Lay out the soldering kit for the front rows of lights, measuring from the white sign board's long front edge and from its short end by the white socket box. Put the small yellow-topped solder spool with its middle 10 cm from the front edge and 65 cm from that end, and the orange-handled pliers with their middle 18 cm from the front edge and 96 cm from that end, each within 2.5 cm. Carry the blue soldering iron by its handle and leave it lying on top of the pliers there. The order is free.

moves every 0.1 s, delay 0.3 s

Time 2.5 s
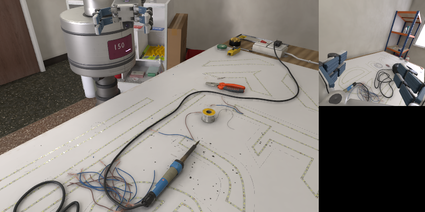C534 R468551417498507400400503503120e455469504

hold
R502501502501499500500
R506502506502498500500
R514504514503495501500
R523507521505493502500
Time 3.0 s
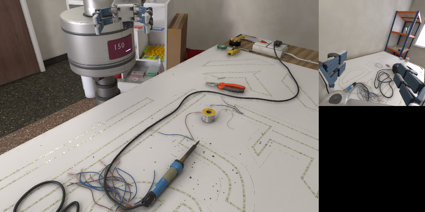C534 R468552417498507400400503502120e455469504

R530510527507490502500
R536511533508488502500
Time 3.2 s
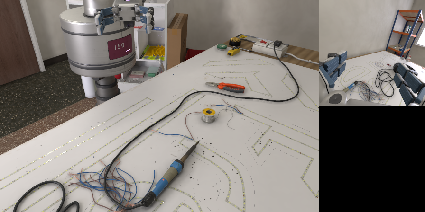C534 R471552420501510400400502499120e455468506

R538512536508487503500
R539512536508486503500
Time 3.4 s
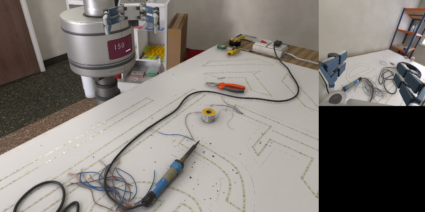C534 R477554426508515401400501492120e457467509

R539513536508486503500
R539512536507486503500
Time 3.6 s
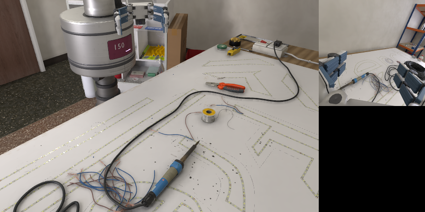C534 R485557433517521404402499483120e459465514

R540513537506486503500
R540513537506486503500
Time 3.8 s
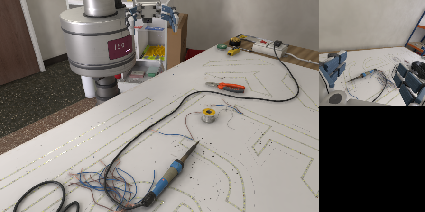C534 R493560441526527407404498472120e460464517

R539513536506486503500
R539512536506486503500
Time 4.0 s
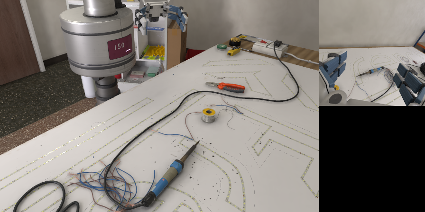C534 R502562450535531412407498463120e463463521

R539512537506486503500
R540511537505486503500
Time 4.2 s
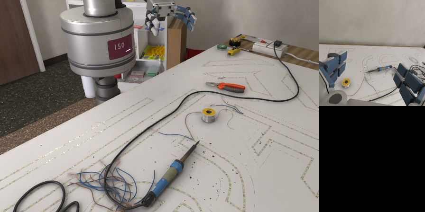C534 R510565458543536417412497453120e465463524

R540512537505486503500
R539512536504486502500
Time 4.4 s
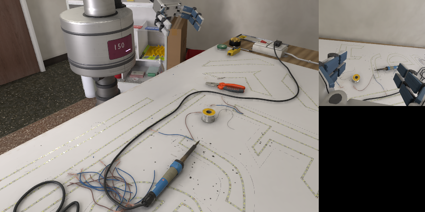C534 R519568466550540423417497445120e467463527

R539512536504486502500
R539513537504487503500
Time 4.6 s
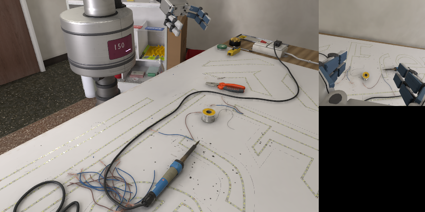C534 R527571474556544430423497437120e470464530

R539512538503487503500
R539512538503487502500
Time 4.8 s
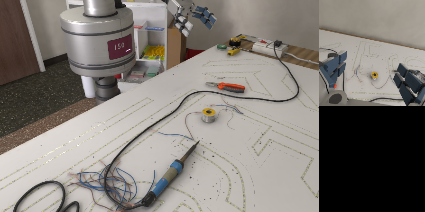C534 R536573482562547437430498429120e473465533

R537511535503488502500
R536511533503489502500
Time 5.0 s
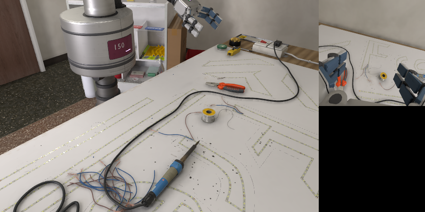C534 R544576490566550444437498423120e476466535

R531509530502490501500
R525508524502492501500
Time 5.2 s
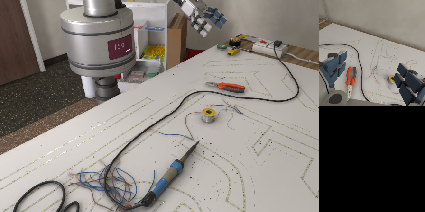C534 R552578498570552451443499418120e479468538

R517505516501495501500
R511503510501496500500
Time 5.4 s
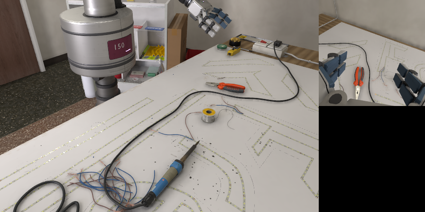C534 R559581505573553457450499414120e482470540

R506502505
hold
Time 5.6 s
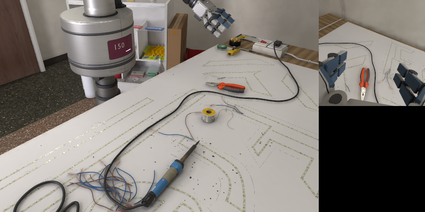C534 R563582509574555460453499412120e484472541

R500500500
hold
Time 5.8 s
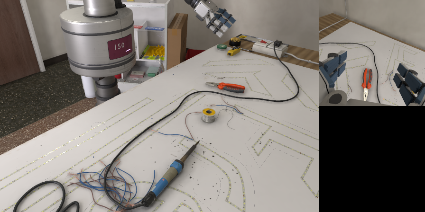C534 R565582510575554462455500411120e484472541

hold
R500502500
R500506500e500506500
R500512500e499512500
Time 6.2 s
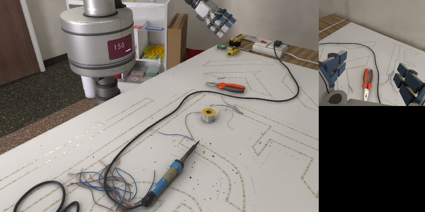C534 R565582510575554462455500411120e484472541

R500517500e499517500
R500521500e501521500
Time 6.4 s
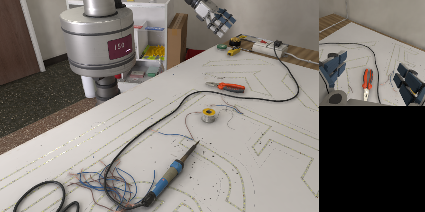C534 R565583510575554462455500411120e485473541

R500526500e504524499
R500525500e503523499
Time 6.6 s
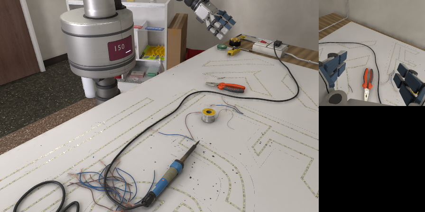C534 R565586510575554462455500411120e485477541

R500521500e500521500
R500521500e500521500
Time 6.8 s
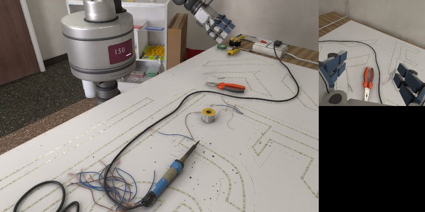C534 R565591510575554462455500411120e485482541

R500520500e499520500
R500519500e499520500
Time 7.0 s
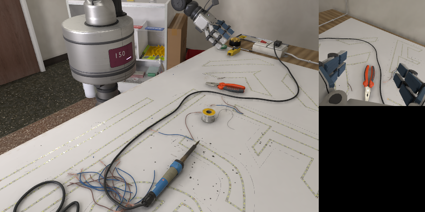C534 R565597510575554462455500411120e486487541

R500520500e499520500
R500521500e500521500
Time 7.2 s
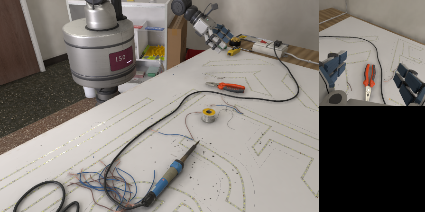C534 R565601510575554462455500411120e486492541

R500522500e500521500
R500520500e500520500
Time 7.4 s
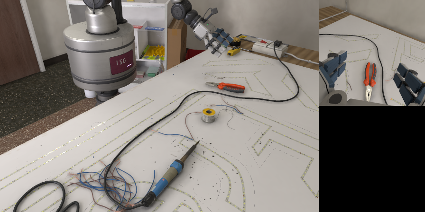C534 R565606510575554462455500411120e485496541

R500519500e500519500
R500519500e499519500
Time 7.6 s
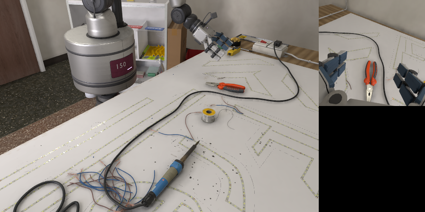C534 R565610510575554462455500411120e486501541

R500521500e499520500
R500521500e500521500
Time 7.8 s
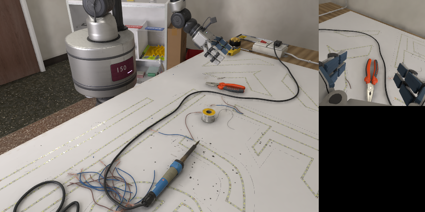C534 R565615510575554462455500411120e486505541

R500520500e500520500
R500517500e498518501
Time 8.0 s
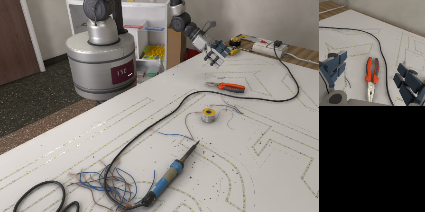C534 R565619510575554462455500411120e485510541

R500512500e495514501
R499506500
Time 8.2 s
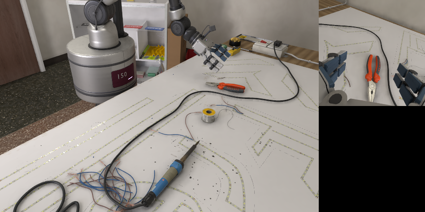C534 R565624510575554462455500411120e486514541

hold
hold
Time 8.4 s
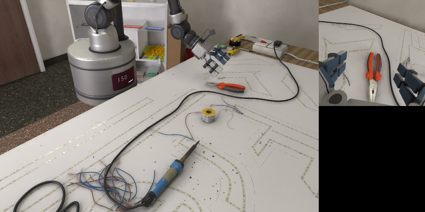C534 R565627510575554462455500411120e485517541

hold
hold
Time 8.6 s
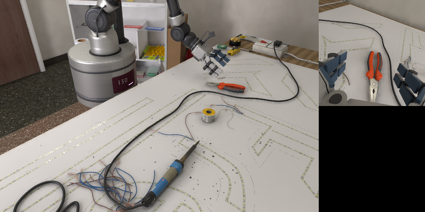C534 R565628510575554462455500411120e484517541

R503502498500500502460
R505504494501500503460
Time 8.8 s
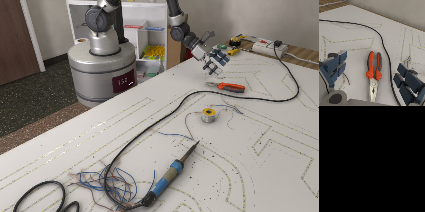C534 R565628510575554462455500411120e484518541

R509508489503499506460
R513511484504499508460
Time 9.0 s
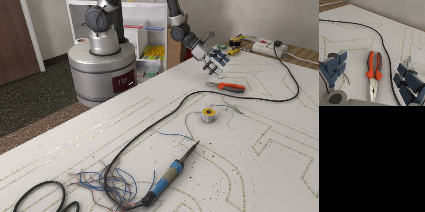C534 R565628510575555462455500411120e484518541

R516514482505499509500
R515517483505499509500
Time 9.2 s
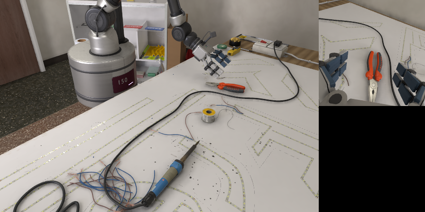C534 R566629508573557463455500411110e485518540

R511519488503500506500
R506518494501500503500
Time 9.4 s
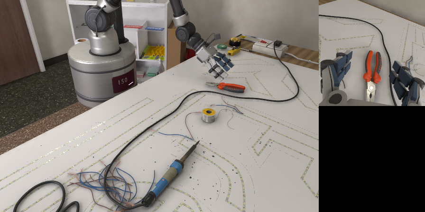C534 R569632505569563465456500410093e486520537

R503514499
R502509499
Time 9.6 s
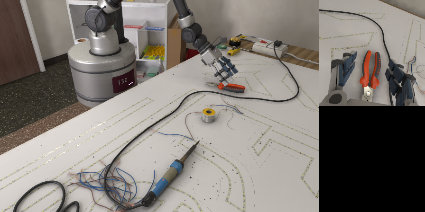C534 R573635501565569468456500410074e488524534

hold
hold
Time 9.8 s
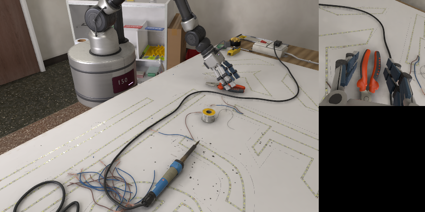C534 R574639500564570469456500410074e490526534

hold
R500500500500500500461
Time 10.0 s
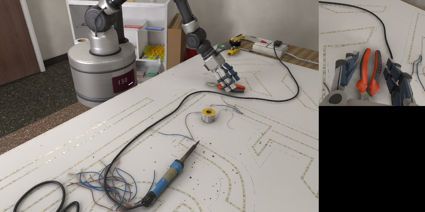C534 R574641500564570469456500410074e491527533

hold
hold
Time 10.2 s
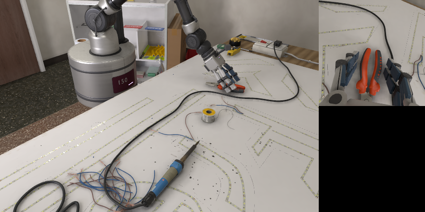C534 R574641500564570468456500410074e491527533

hold
hold
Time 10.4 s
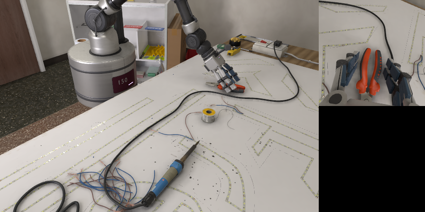C534 R574641500564570468456500410066e491527533

hold
hold
